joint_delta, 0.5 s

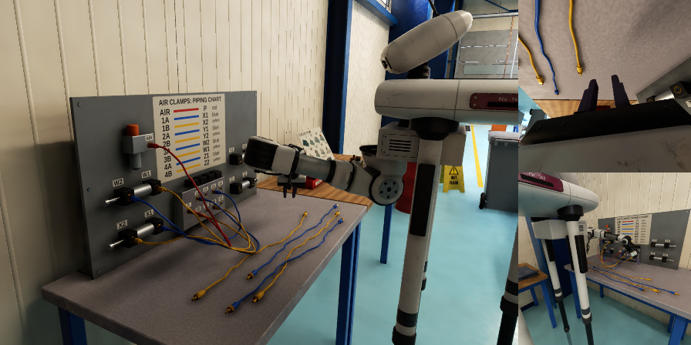R joints -37 105 93 126 -84 -53 -34, 644 -265 984, 24 -43 -87, 87 50 0, 26. Torso joints 672. Base. Camera 63 1070 1443, 46 -85 -24, -88 -48 1

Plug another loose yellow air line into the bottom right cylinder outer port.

R644443576444549539563500 B500500500
